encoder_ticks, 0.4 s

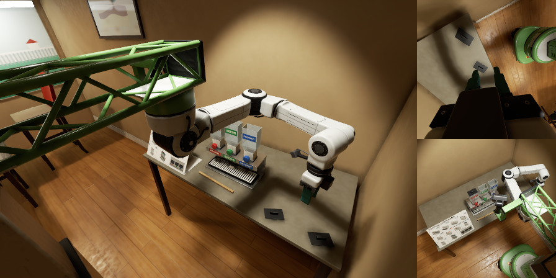R joints 5 88 93 105 -88 -88 -7, 557 -367 338, 0 1 -100, -98 22 1, 34. Torso joints 592. Base. Camera 31 -394 890, 62 55 -55, 62 -78 -8
2105,3048,3106,3242,1052,1047,1965,34,592,0,0,2048

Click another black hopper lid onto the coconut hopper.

2146,2953,3183,3080,1145,1132,1869,34,591,0,0,2048
